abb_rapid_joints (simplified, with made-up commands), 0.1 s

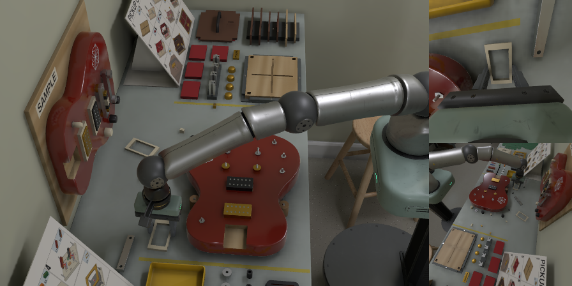R joints -26 75 -4 33 5 71 -63, 702 307 12, 0 0 -100, 100 -6 0, 49. Torso joints 506. Base. Camera 457 1173 1207, 8 -70 -70, -100 -10 -2
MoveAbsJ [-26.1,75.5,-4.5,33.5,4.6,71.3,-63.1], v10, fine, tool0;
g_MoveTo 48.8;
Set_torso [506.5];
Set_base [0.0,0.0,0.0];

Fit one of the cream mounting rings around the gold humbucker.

MoveAbsJ [-26.1,74.5,-4.5,34.2,4.6,71.5,-62.9], v40, fine, tool0;
g_MoveTo 38.8;
